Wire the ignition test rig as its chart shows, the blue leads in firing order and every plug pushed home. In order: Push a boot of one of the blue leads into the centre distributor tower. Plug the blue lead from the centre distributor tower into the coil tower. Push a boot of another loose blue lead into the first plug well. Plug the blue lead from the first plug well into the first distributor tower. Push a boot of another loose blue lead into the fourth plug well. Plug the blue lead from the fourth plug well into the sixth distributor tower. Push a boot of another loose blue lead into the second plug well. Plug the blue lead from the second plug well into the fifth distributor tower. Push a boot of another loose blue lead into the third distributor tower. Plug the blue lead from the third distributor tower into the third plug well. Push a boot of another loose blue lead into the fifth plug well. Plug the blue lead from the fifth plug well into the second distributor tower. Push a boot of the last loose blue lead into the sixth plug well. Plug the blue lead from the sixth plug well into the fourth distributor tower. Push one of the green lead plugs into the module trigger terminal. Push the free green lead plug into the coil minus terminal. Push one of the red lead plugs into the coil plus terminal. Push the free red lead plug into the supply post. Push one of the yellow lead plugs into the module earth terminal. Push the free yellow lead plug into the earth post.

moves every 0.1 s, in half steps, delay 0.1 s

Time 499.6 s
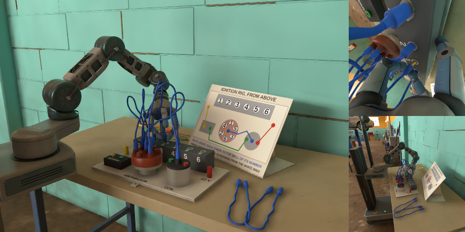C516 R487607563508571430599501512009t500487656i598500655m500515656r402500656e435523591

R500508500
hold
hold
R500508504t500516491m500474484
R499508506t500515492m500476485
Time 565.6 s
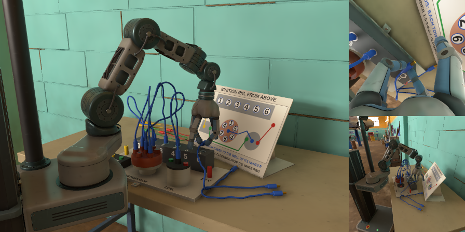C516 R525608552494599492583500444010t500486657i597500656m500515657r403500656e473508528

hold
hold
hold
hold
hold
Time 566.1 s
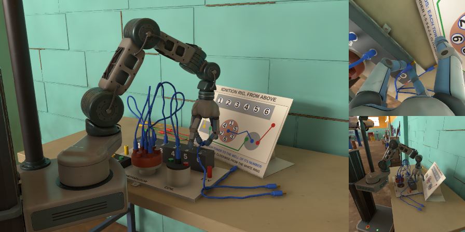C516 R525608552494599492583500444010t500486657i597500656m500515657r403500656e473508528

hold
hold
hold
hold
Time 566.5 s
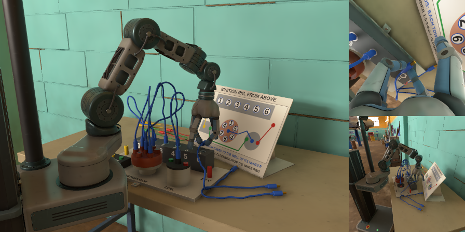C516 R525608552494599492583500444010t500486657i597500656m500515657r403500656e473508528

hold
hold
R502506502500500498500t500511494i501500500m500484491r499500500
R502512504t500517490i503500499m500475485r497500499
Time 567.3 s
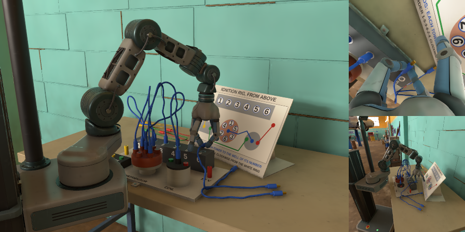C516 R525611553495600492583500444009t500487656i598500656m500515657r402500655e474509529

R502520502
R500520500
R498516496
R497516494
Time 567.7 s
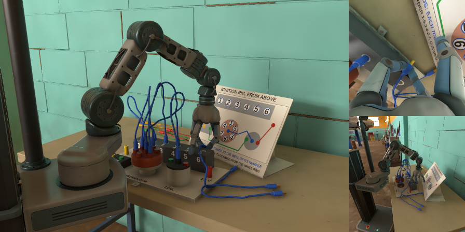C516 R526613554495600493583500444009t500488655i598500655m500515657r402500656e476510530

Rt500516491m500471481
hold
hold
hold
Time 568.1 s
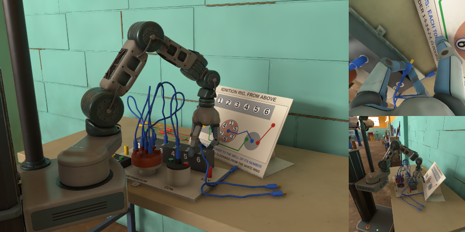C516 R526615554495600493583500444009t500488656i598500655m500515658r403500656e476510530

hold
hold
Rm500470480
hold
hold
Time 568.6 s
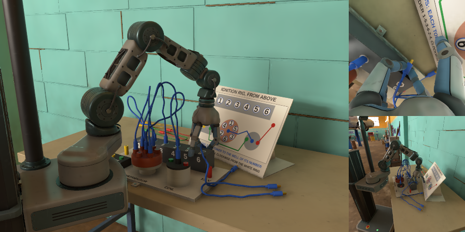C516 R526615554495600493583500444008t500488656i598500655m500515657r403500656e476510530

hold
hold
hold
hold
hold
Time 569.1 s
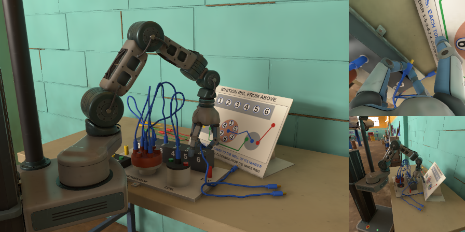C516 R526615554495600493583500444005t500488655i598500655m500512656r403500656e476510530

hold
R496504496504502496500
R494508495509502495500
R494506495506500497500
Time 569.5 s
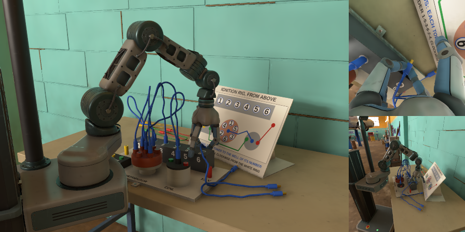C516 R526615554497600495582499443007t500488656i598500655m500513657r403500656e475510529

R496504496502500498500
hold
hold
R500494502498500502500
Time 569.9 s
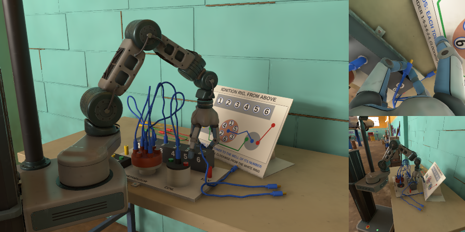C516 R525615554499600497583499444008t500487656i598500655m500514657r403500656e474509528

R503480508496502504500
R505458509485504510500
R503442506476508518500
R492450501469510523500
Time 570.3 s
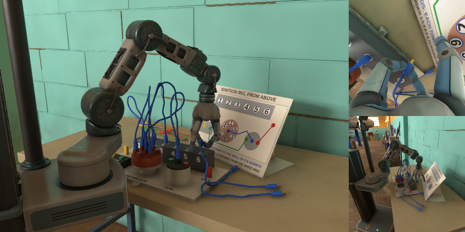C516 R526607555492599487581499441009t500487656i598500655m500515657r403500656e476510531

R481466494469510525500
R475476493469510527500
R473480493469510525500
R473488493473508523500
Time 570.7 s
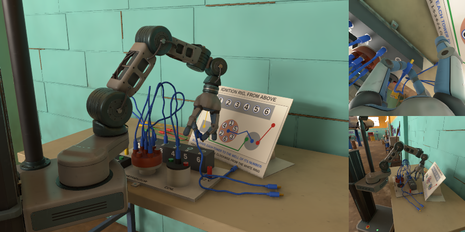C516 R521601553473591468577500436009t500487656i598500655m500515657r403500656e485515538

R471496491476508522500
R471498489478508522500
R473500487478508520500
R475502485480506518500
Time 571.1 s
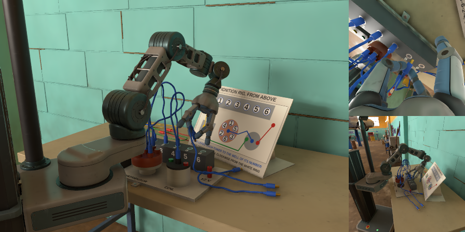C516 R515600551460581457574500432009t500487656i598500655m500515657r403500656e493519539

R481508488484504514500
R488510495491504511500
R496506500495502506500
hold
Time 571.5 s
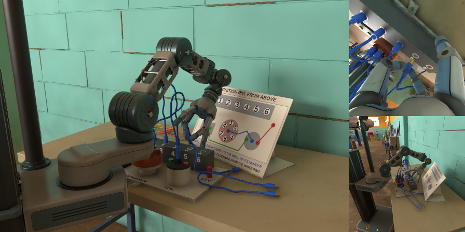C516 R511602549452572450572499430009t500487656i598500655m500515657r403500656e499524537

hold
hold
R500500500
Rt500516491m500470479
hold
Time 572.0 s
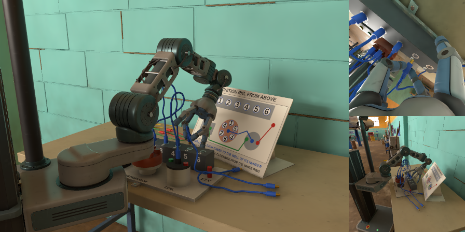C516 R511602549452572450572500430009t500487656i598500655m500515657r403500656e499524537

hold
hold
hold
hold
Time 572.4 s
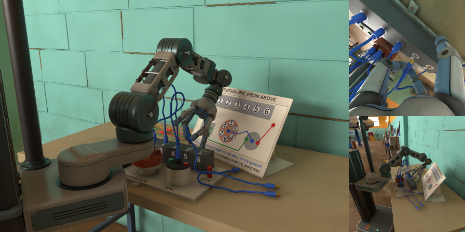C516 R511602549452572450572500430009t500487656i598500655m500515657r403500656e499524537

hold
hold
hold
hold
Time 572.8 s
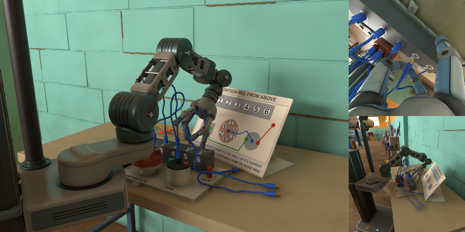C516 R511602549452572450572500430009t500487656i598500655m500515657r403500656e499524537

hold
hold
hold
hold
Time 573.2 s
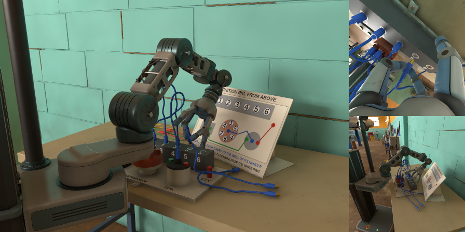C516 R511602549452572450572500430009t500487656i598500655m500515657r403500656e499524537

hold
hold
hold
hold
hold
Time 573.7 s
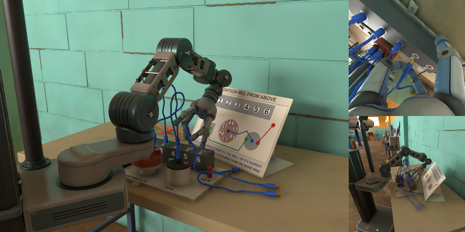C516 R511602549452572450572500430009t500487656i598500655m500515657r403500656e499524537

hold
hold
hold
hold
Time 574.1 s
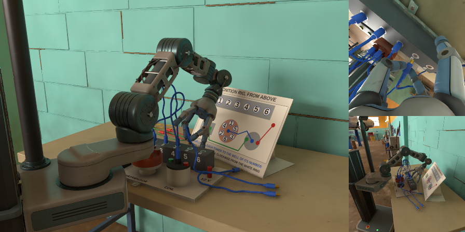C516 R511602549452572450572500430009t500487656i598500655m500515657r403500656e499524537

hold
hold
hold
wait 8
Rm500469478
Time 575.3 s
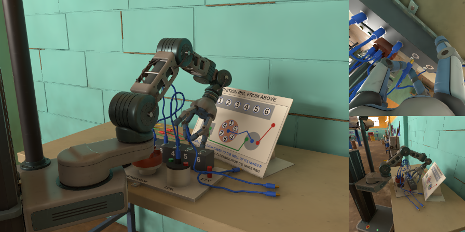C516 R511602549452572450572500430009t500487656i598500655m500515657r403500656e499524537

hold
hold
hold
hold
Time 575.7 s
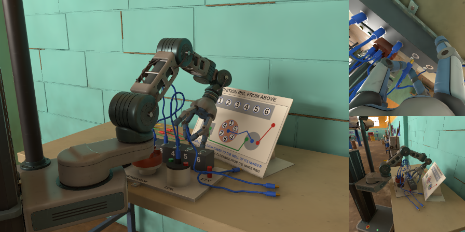C516 R511602549452572450572500430009t500486656i598500655m500514657r403500656e499524537

hold
hold
hold
hold
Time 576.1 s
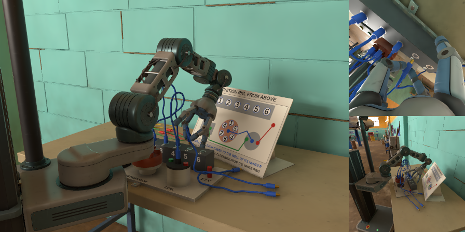C516 R511602549452572450572500430009t500486656i598500655m500514657r403500656e499524537

hold
hold
hold
hold
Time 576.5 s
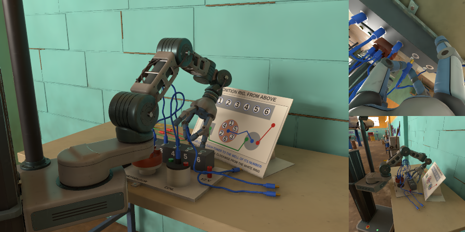C516 R511602549452572450572500430009t500486656i598500655m500514657r403500656e499524537

hold
hold
hold
hold
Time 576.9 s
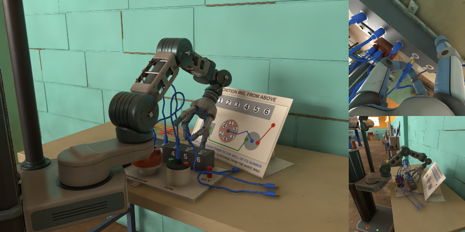C516 R511602549452572450572500430009t500486656i598500655m500514657r403500656e499524537

hold
hold
hold
hold
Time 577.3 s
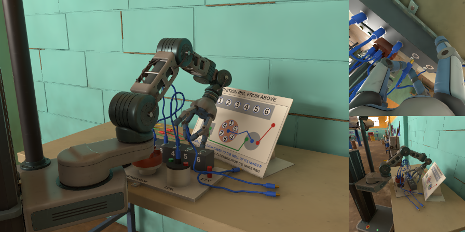C516 R511602549452572450572500430009t500486656i598500655m500514657r403500656e499524537

hold
hold
hold
hold
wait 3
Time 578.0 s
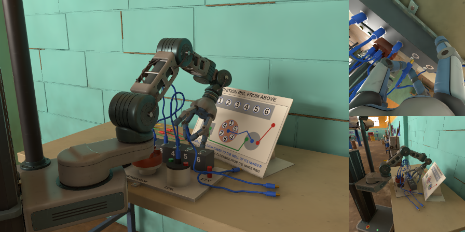C516 R511602549452572450572500430009t500486656i598500655m500514657r403500656e499524537

hold
R500508500498500498500
R498518500496498496500
R498520500
R500518500
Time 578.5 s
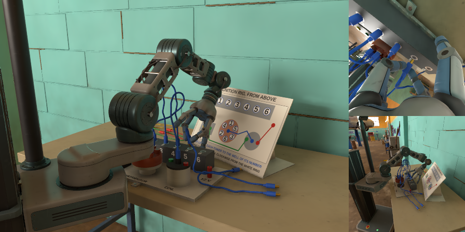C516 R511604549454572448572497431009t500486656i598500655m500514657r403500656e499525538

R502514502502500496500
R502508504507500493500
R503504506511500487500
R505504507514498485500e450498539
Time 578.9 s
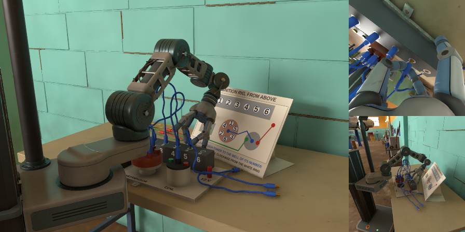C516 R512606549456576452571497430009t500486656i598500655m500514657r403500656e495524543

R504504504514498485500
R500502502507498491500
hold
hold
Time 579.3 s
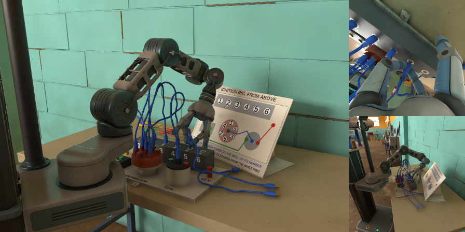C516 R512607550462582457572497430009t500486657i598500655m500514657r403500656e488524547

hold
hold
hold
R502506502t500518490m500467476
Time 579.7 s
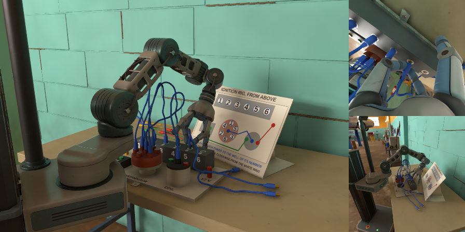C516 R512607550462582457572497431009t500486657i598500655m500514657r403500656e488524547

R502512502t500519489m500466474
R502518502t500520489m500465474
R504518502t500520488
R504522502
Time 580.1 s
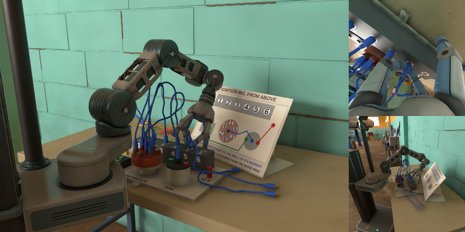C516 R512609549462582457572497430009t500486657i598500655m500514656r403500656e487526548

R504522504t500522486m500468477
R504518504
hold
hold
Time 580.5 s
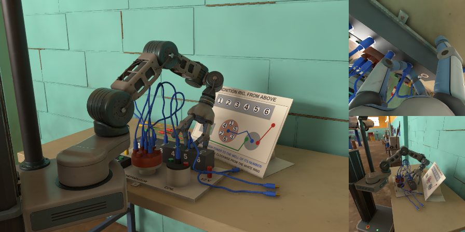C516 R512610550462582457572497430008t500488655i598500655m500515657r403500656e487527548

hold
R506506503
R506500503t500515491m500474484
R504500502t500506497m500491495
R504500502t500499500m500501500
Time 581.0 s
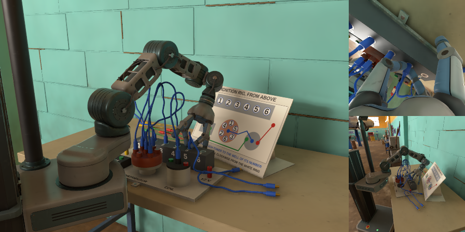C516 R512609550462582456572497431009t500487656i598500655m500515657r403500656e487526548

Rt500497500m500503500
Rt500496500m500504500
hold
hold
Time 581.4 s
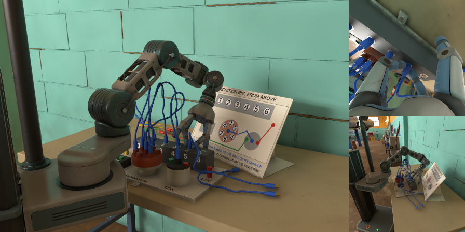C516 R513609550462582457572497431017t500483656i598500655m500519657r403500656e487526548

Rt500497501i512500493m500502500r487500493
R502498502t500497501i515500491r485500491
R507488507506500497500t500497501i519500488r485500491
R515476514513500491500t500498501i515500490m500501500r486500490
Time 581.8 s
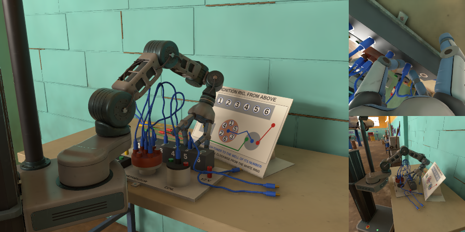C516 R513609551463583458572497431022t500480657i611500648m500521657r390500649e487526548

R522462522517500488500i509500494r488500491
R527456527522500484500t500499500i506500495r490500492
R530462521528498481500t500499500i505500496e459502492
R523468510531492477500e439520490
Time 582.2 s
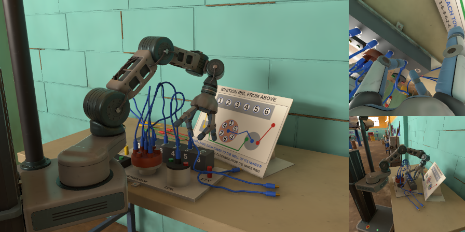C516 R519601556473592473572501431024t500479657i621500640m500522657r378500640e480523545

R522472504529490473500r498500498e433532483
R527470495529492473500i501500499
R541464476527496475500
R557456456523504476500
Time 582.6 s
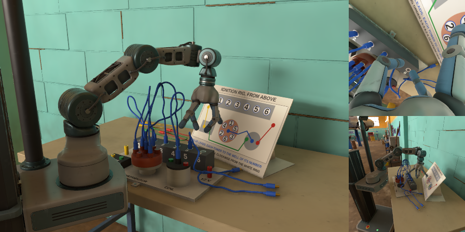C516 R526594555492599493576501435024t500478657i624500638m500522657r376500638e469530539

R563454436514514483500
R560458426507524493500
R551466417502538496500
R544472408500552498500
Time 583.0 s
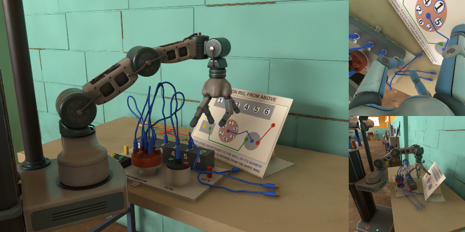C516 R538585540500600500564500423024t500478657i624500638m500522657r376500638e475529531

R536474403500560500500
R532478403500562500500
R530482405500560500500
R527482412498556502500
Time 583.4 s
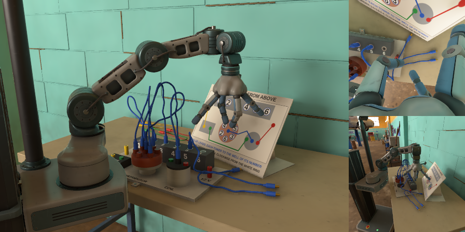C516 R545580520501600501524501403024t500478657i624500638m500522657r376500638e482524522

R521486434498544502500
R514492459500528500500
R504496482500512500500
R501498492
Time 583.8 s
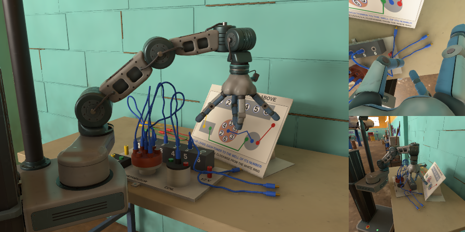C516 R548578510500600500501500400025t500478657i624500638m500522657r376500638e487522518

hold
hold
hold
hold
R499498494498496500500
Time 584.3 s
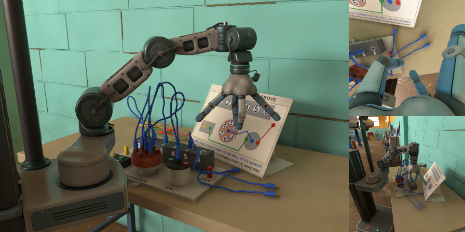C516 R548578510500600500501500400025t500478657i624500638m500522657r376500638e487521518

R496496483496490502500
R491494473494482503500
R488494465491472505500e477470486
R484494458489464505500e472460483
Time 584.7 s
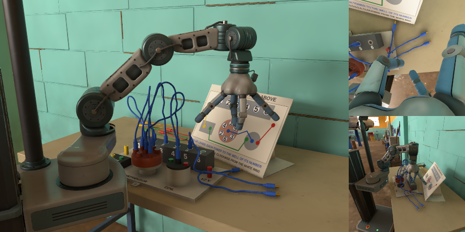C516 R547577504498600495515496401025t500478657i624500638m500522657r376500638e484517516

R479494456489460505500e466458482
R474496457491454507500e462456482
R468500462493450507500e458452481
R463506472497448506500e448458482
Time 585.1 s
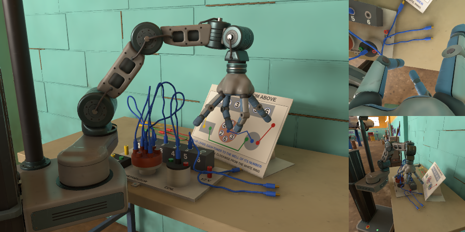C516 R541576495496599488547491412025t500478657i624500638m500522657r376500638e476508512

R457514483500446504500e441462486
R452520495504446504500e441466488
R451524505508450503500e443468488
R450526515510454503500e443474492
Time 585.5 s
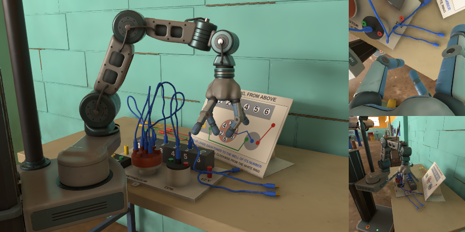C516 R532580494498599488577494437025t500478657i624500638m500522657r376500638e464501509

R447526523512458501500e448480495
R451526527512464501500e454486495
R457522528512470501500
R467518523512478501500
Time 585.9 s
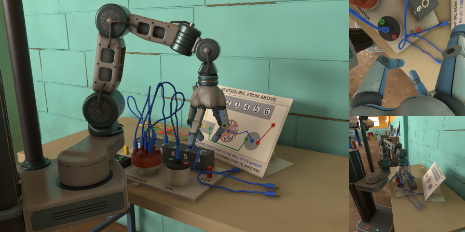C516 R522586499500600496592499460025t500478657i624500638m500522657r376500638e454497509

R476512518508486499500
R487506509504494500500
hold
hold
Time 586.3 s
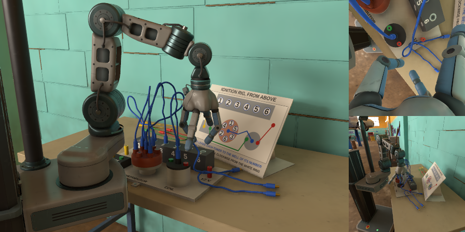C516 R518588502500600500594500467025t500478657i624500638m500522657r376500638e451497509

R500514504502502500500
R499528512502504500500
R498542518500506500500
R498550520500506500500
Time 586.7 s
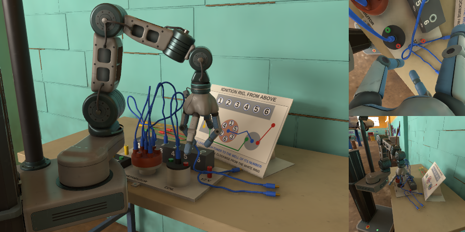C516 R518593504500600500593500464025t500478657i624500638m500522657r376500638e453497509

R499550514500506500500
R501544506
R500540502
R500538502500500498500
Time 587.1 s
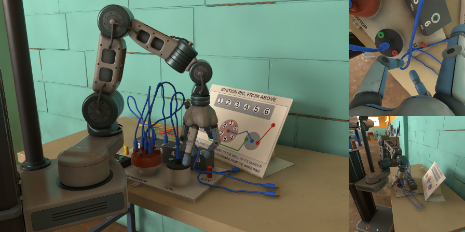C516 R518603506499600500592501462025t500478657i624500638m500522657r376500638e458498509

R500534500
R500528500
R498516500
hold
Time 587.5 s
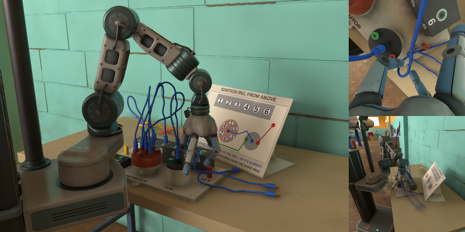C516 R518609506500600500592500462025t500478657i624500638m500522657r376500638e461499509

hold
hold
hold
Rt500505500m500496500
hold
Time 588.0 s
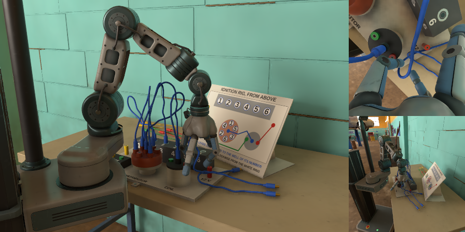C516 R518609506500600500592500462024t500478657i624500638m500522657r376500638e461499509

Rt500505500m500496500
Rt500505500m500496500
Rt500505500m500496500
Rt500505500m500496500
